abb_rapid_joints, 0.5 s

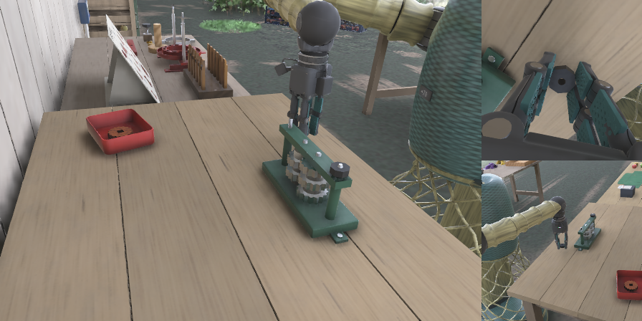R joints 102 18 87 116 -80 -85 -33, 546 131 57, 0 0 -100, -77 -64 -1, 27. Torso joints 520. Base. Camera 742 909 418, -6 -86 -50, -100 4 4
MoveAbsJ [101.9,18.3,86.6,115.7,-79.8,-85.2,-33.0], vmax, fine, tool0;
g_MoveTo 26.6;
Set_torso [519.7];
Set_base [0.0,0.0,0.0];

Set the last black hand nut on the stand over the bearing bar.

MoveAbsJ [102.4,15.1,96.1,109.3,-75.9,-94.7,-90.1], vmax, fine, tool0;
g_MoveTo 1.2;
Set_base [0.2,0.0,0.0];
